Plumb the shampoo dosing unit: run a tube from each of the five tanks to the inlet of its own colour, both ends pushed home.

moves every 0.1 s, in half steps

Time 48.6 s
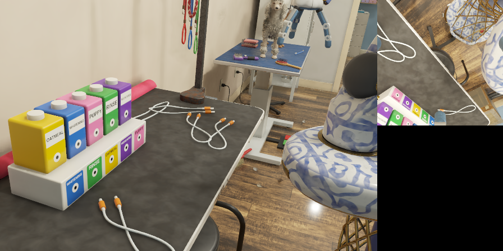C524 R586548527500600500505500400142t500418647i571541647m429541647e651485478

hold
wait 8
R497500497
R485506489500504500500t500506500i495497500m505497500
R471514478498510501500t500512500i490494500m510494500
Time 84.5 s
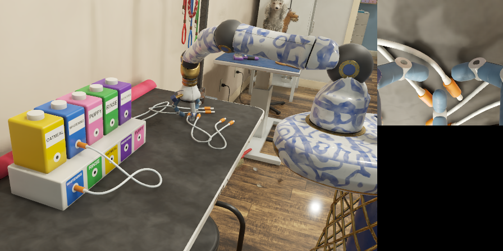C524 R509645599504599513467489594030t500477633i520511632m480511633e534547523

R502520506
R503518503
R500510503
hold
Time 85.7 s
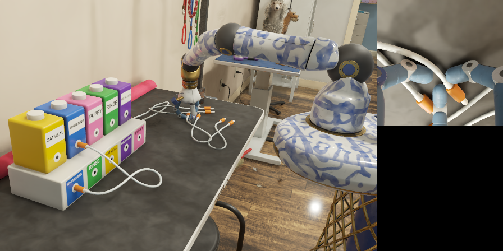C524 R509647599504599513466489593016t500483632i514508633m487507633e535550524

Rt500503501i501500500m500500499
Rt500504501i501501500
Rt500504501
hold
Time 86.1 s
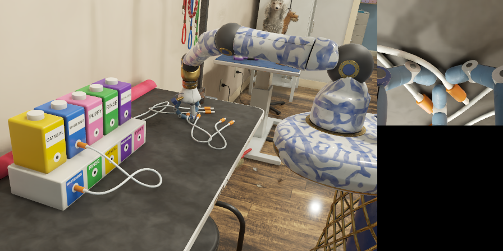C524 R509647599504599513466489593014t500487632i514508632m486507633e535550524

Rt500504501
hold
Rt500504501
hold
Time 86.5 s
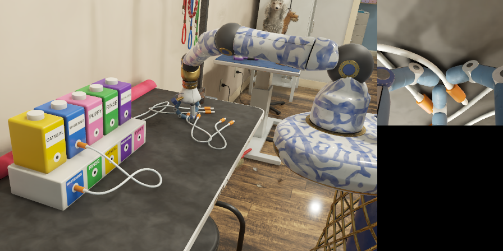C524 R509647599504599513466489593012t500490632i514508632m486507633e535550524

Rt500504500
Rt500504500
Rt500504500
Rt500504500
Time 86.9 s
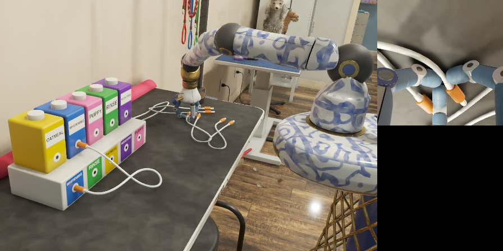C524 R509648599504599513466489593010t500494632i514509632m486507633e534550524

Rt500504500
Rt500503498i495497497m505497497
Rt500511491i484490488m517491487
Rt500518483i475484476m525486476
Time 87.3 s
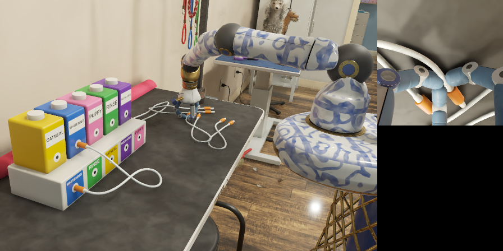C524 R509648600504599513466489593003t500496630i512509631m492504629e535550524

R500502500t500520482i474483473m524487476
R500502500
Rt500516487i478484479m520489481
R500502500t500513490i481486484m516491486
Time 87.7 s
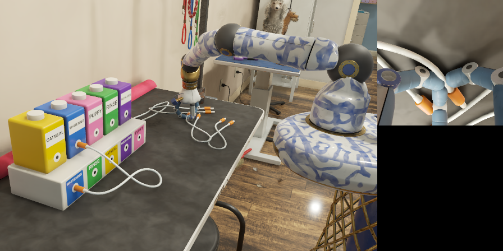C524 R509648600504599513466489593002t500497630i511509630m492504629e534550524

R500504500
Rt500515487i478485480m519490482
Rt500517485i476484477m521489479
Rt500519483i474482473m523487475
Ri474482474
Rm523487476
hold
R500500500
R500490500e498498494
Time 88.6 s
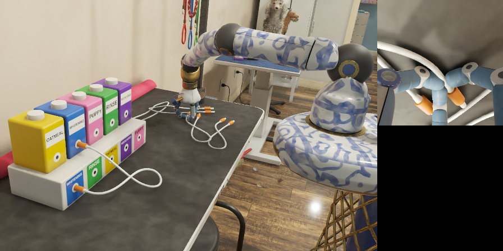C524 R509648600504599513466489593001t500497630i511509631m492504629e535550524

R500476500m523487475e496490493
R500464500t500518484i475483475m522488477e498478488
R500460500t500515488i479485481m518490483
R500462500t500512491i483487486m514492487
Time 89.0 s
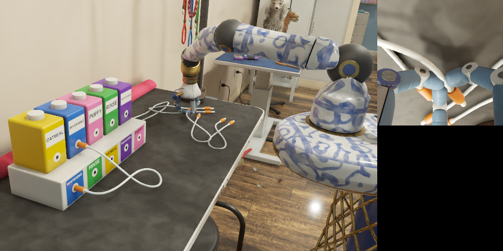C524 R509642600504599513466489593001t500497630i511509631m492504630e534547523

R500472500t500509494i487490490m510495492
hold
R500496500
hold
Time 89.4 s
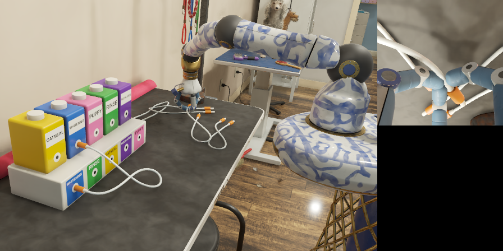C524 R509638600504599513466489593002t500497631i512509631m492504630e534544522

hold
hold
R500480500501496502500
R500458500501492502500
R500432500500488503500
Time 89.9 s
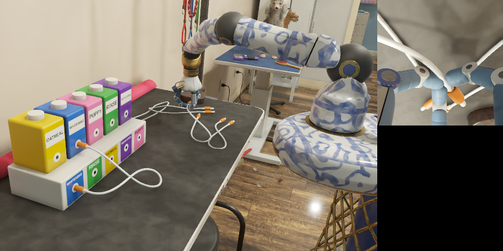C524 R509634600503599514464488592002t500497631i512509631m492504630e534541521

R499414498501484504500
R498404486501476504500e506428474
R494408471500466506500t500512492i483488487m513493489e507430465
R487436451498456504500t500511492i485489488m512494490e509434458
